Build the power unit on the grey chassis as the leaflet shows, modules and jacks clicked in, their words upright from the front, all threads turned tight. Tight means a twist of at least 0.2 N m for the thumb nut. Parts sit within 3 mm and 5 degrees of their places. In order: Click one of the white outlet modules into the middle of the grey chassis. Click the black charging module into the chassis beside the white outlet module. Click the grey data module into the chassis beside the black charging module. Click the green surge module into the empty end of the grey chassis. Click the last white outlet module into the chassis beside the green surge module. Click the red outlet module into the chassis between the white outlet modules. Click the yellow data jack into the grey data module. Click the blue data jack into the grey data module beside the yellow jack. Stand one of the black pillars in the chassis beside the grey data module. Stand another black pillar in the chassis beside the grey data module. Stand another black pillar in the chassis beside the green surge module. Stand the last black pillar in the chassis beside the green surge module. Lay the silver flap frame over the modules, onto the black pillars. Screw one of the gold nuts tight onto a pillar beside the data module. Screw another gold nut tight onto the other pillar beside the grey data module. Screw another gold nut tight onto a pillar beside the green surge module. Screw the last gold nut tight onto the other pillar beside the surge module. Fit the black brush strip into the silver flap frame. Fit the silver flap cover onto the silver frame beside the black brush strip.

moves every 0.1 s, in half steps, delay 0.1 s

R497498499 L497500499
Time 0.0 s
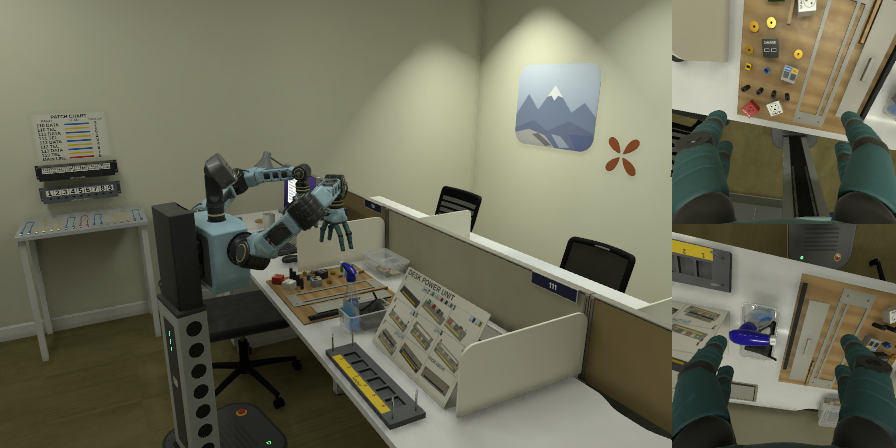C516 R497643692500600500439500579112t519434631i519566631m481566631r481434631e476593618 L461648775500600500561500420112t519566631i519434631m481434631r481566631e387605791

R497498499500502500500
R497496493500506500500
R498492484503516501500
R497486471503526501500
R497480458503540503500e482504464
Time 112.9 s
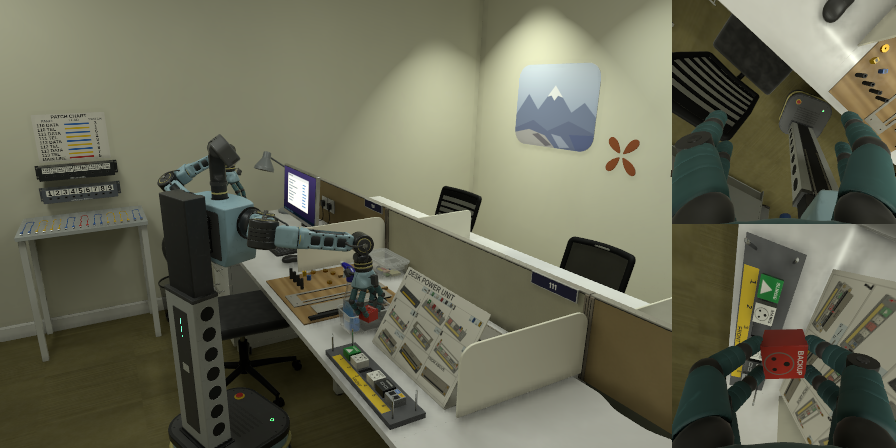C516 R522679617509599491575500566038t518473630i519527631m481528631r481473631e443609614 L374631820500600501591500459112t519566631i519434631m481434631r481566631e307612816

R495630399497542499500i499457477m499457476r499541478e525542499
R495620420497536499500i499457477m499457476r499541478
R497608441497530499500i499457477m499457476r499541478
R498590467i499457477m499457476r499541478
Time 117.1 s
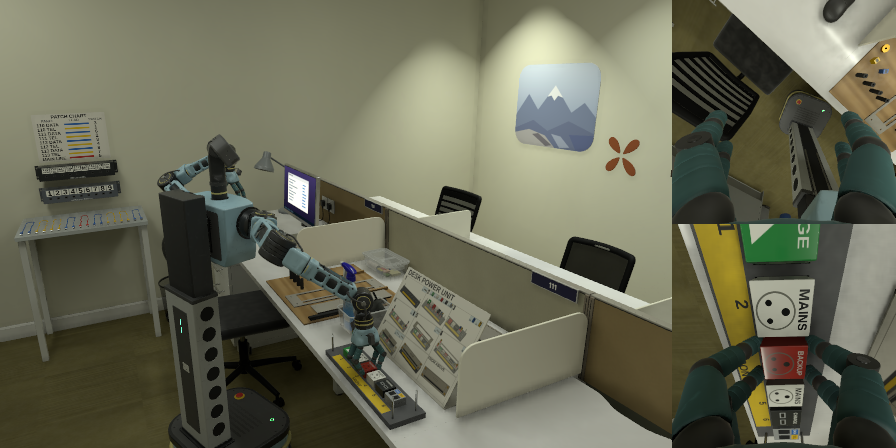C516 R521716599506599488591499542038t519473630i519527631m481527631r481473631e453621615 L374631820500600501591500459112t519566631i519434631m481434631r481566631e307612816

hold
hold
R498498501
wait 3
Rt500524491i500463483m500463483r500536483
Rt500510497i500483495m500483495r500516495
Rt500499500i500501500m500501500r500499500
Rt500497500i500503500m500503500r500497500
Rt500496500i500504500m500505500r500496500
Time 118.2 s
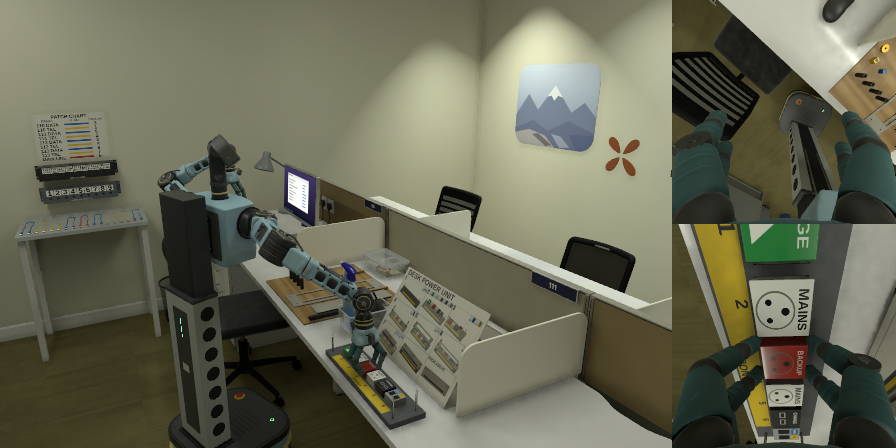C516 R521716599506599488591500542042t519471630i519529631m481529631r481471631e453621615 L374631820500600501591501459112t519566631i519434631m481434631r481566631e307612816

Rt500494500i500506500m500506500r500494500
Rt500495501
Rt500497501m500503500
hold
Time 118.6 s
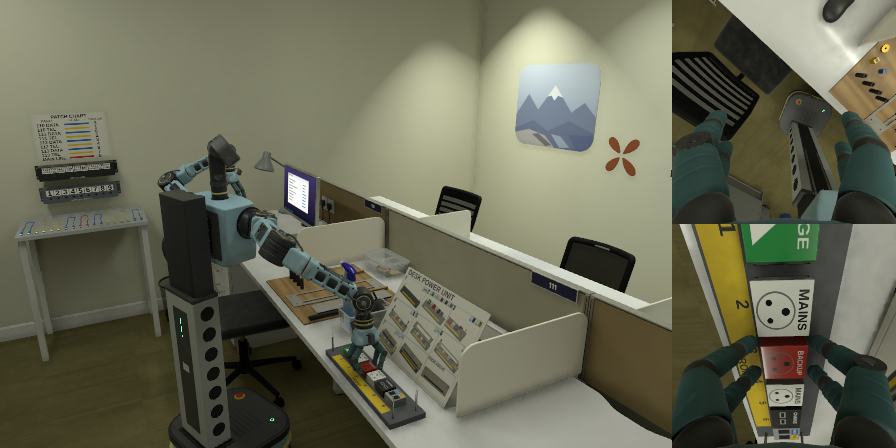C516 R521715599506599488591500542054t519465631i519535631m481535631r481466631e453621615 L374631820500600501591500459112t519566631i519434631m481434631r481566631e307612816

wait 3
R498498501
R498492501
R498482501
R498474501
R498470501
R498474501
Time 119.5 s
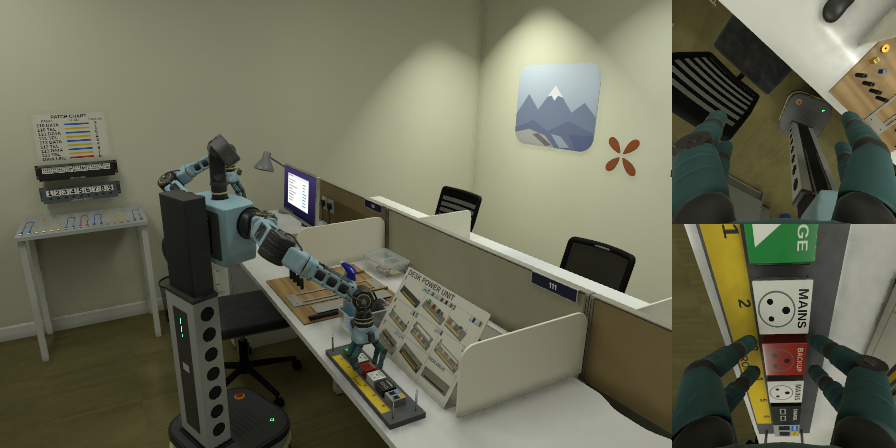C516 R521714599506599488591500542054t519465631i519535631m481535631r481465631e452620614 L374631820500600501591501459112t519566631i519434631m481434631r481566631e307612816

hold
hold
hold
hold
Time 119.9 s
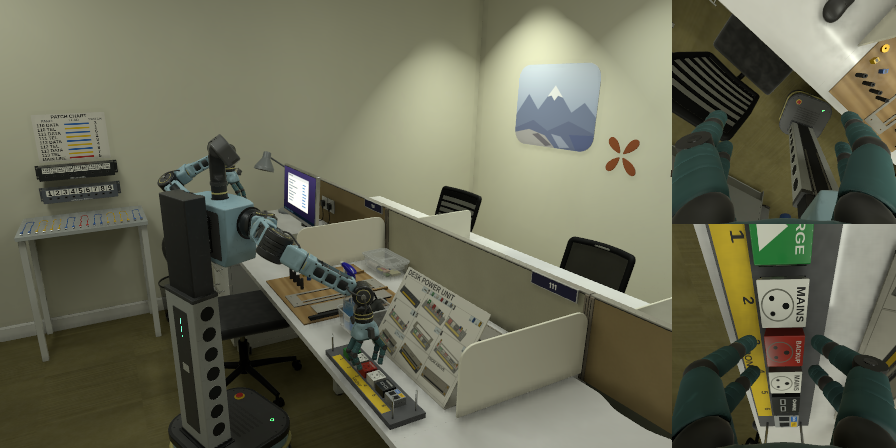C516 R521711599506599488591500542054t519465631i519535631m481535631r481465631e451619614 L374631820500600501591501459112t519566631i519434631m481434631r481566631e307612816

R499478503500498500500t500510500i500491500m500491500r500509500
R497454508500494500500t500512500i500488500m500488500r500512500
R489422521499490498500t500512500i500488500m500488500r500512500
R479396540497484499500t500503499i500495499m500495499r500504499
R470374561497478497500t500512496i500482494m500481494r500518494
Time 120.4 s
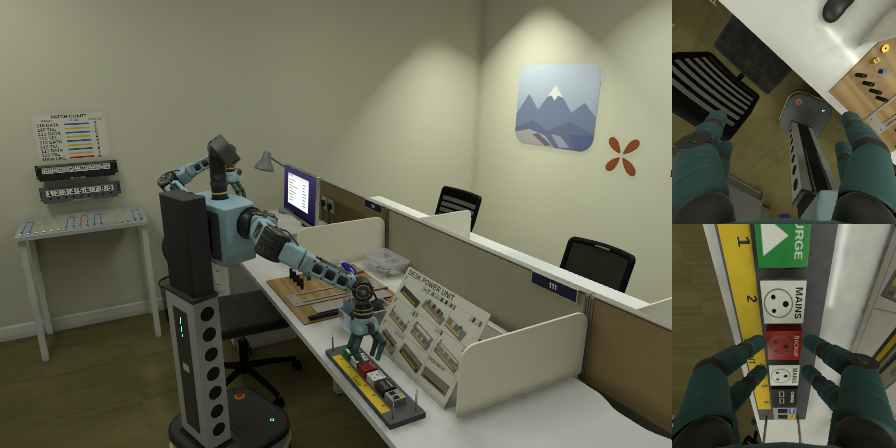C516 R521705600506599488590500544034t519476631i519526631m481526631r481475631e449617614 L374631820500600501591501459112t519566631i519434631m481434631r481566631e307612816

R462360579497474497500t500503499i500496499m500495499r500504499e426448498
R458352591497472497500t500513496i500482494m500481494r500518494e426450503
R455350599497472499500t500496502i500505503m500504503r500495503e429456506
R455350599496472500500t500505499i500491498m500491498r500509498e439462509
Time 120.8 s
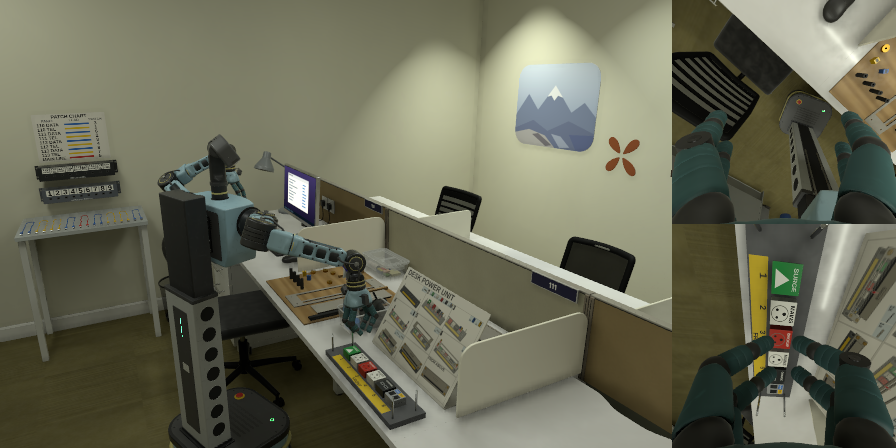C516 R516685611510599487584499555015t519484629i519515628m481514628r481485628e438608613 L374631820500600501591501459112t519566631i519434631m481434631r481566631e307612816

R454352602496472500500t500493503i500509504m500510504r500491504e449490502
R456358607497472499500m500508502e472526494
R459366617497470499500e503556486
R467384631497470499500e538552487
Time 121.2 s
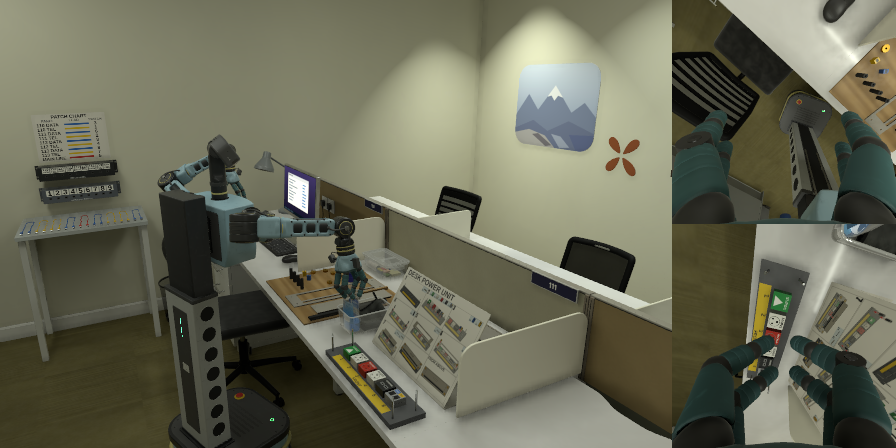C516 R510662627514598486575499567019t519481631i519516630m481516630r481484630e429605614 L374631820500600501591501459112t519566631i519434631m481434631r481566631e307612816

R477402646497472499500e567520496
R490430663497472499500e593488507
R499456674497472499500
R506478682499470498500e649492535
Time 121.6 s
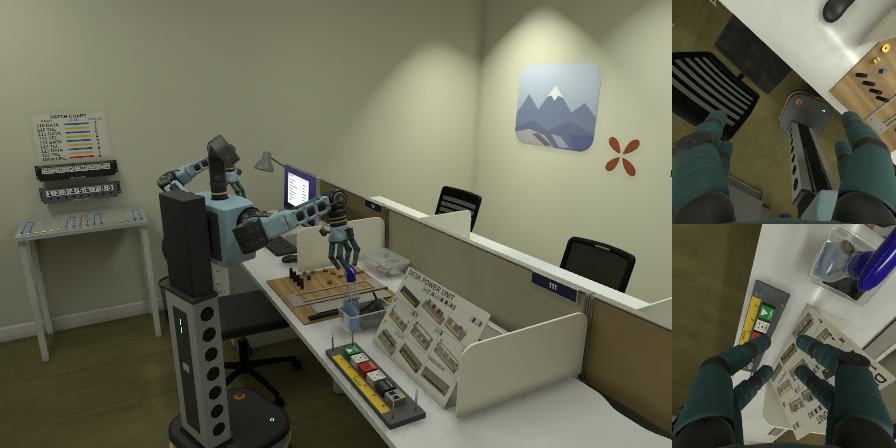C516 R506645648517598486564500577025t519479631i519520631m481520631r481480631e436610613 L374631820500600501591501459112t519566631i519434631m481434631r481566631e307612816

R511492684499470498500e670510550
R512502686500470496500e682530571
R508508681500472496500e683546596
R501512652503476497500e650556594
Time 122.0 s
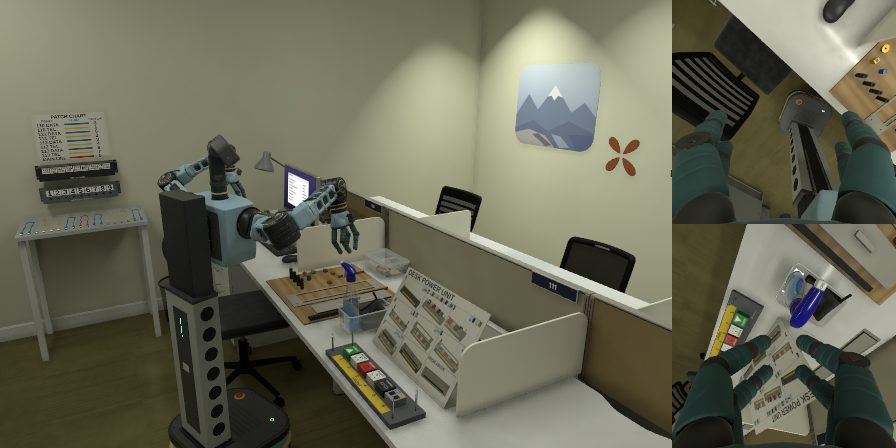C516 R508642676521597487551501586025t519479631i519520631m481520631r481480631e461609619 L374631820500600501591501459112t519566631i519434631m481434631r481566631e307612816

R494514618503482497500
R491514587504486499500
R487514572502488499500
R487516567502488499500e552536563
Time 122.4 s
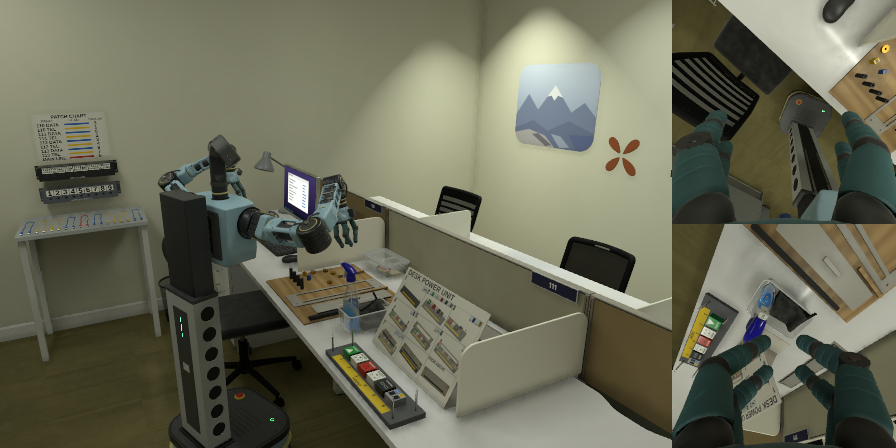C516 R508644697524597489541500591025t519479631i519520631m481520631r481480631e481618632 L374631820500600501591501459112t519566631i519434631m481434631r481566631e307612816

R481526584501486497500
R469540613500480496500e560510593 Le499498498
R452556637498476494500e561508614
R439568646498472494500
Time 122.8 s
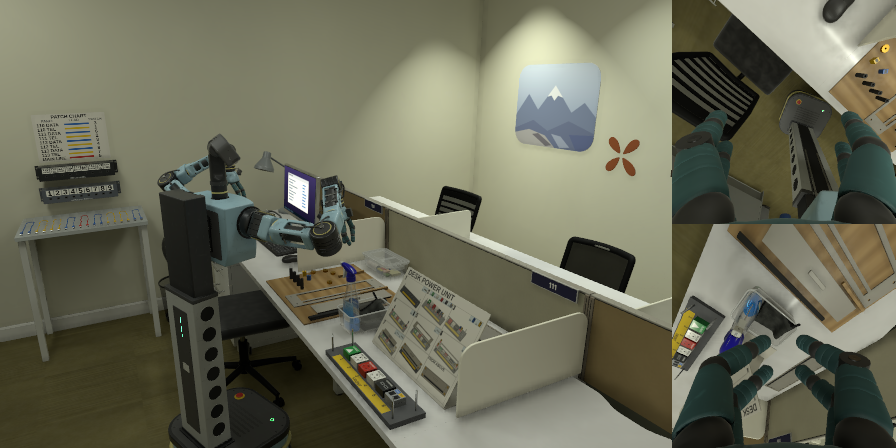C516 R506648710525597491534500594025t519479631i519520631m481520631r481480631e491623644 L374631820500600501591500459112t519566631i519434631m481434631r481566631e307612816

R429576650500470494500e549508638
R424582647500470496500e537502640
R423582646502470495500e525500647
R423584646502470495500
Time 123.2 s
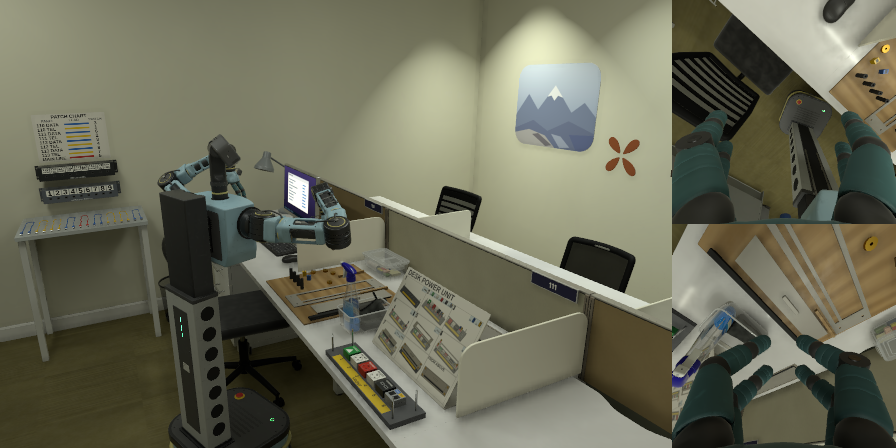C516 R497659733529596493520501598025t519479631i519520631m481520631r481480631e499624664 L374631820500600501591501459112t519566631i519434631m481434631r481566631e307611816

R423584646502470495500
R423584646503470497500
R423586646503470497500
R423586644503470497500
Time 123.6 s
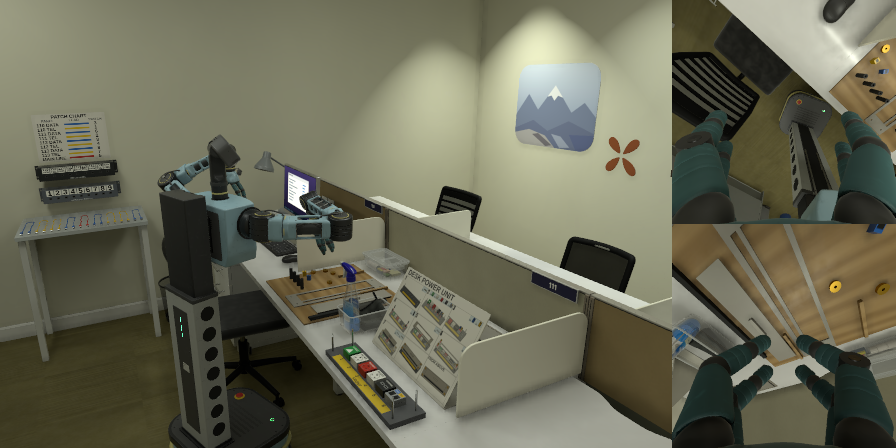C516 R486672756532595497505501600025t519479631i519520631m481520631r481480631e500627688 L374631820500600501591501459112t519566631i519434631m481434631r481566631e307612816

R423586646505470496500e446536637
R425584645505470496500e435532630
R426584642505470496500e424530624
R429582637505470496500
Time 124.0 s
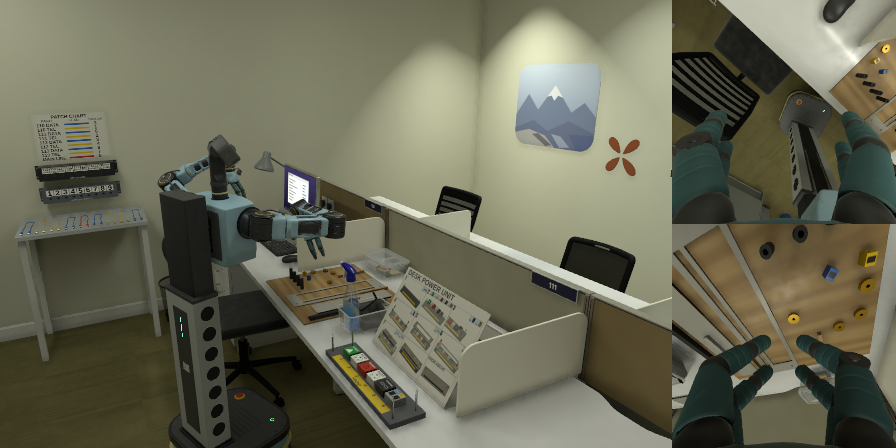C516 R475686779534594502490501599025t519479631i519520631m481520631r481480631e493632711 L374631820500600501591501459112t519566631i519434631m481434631r481566631e307612816

R434576624505474496500
R443570608505476496500
R455560584506482498500
R469552559
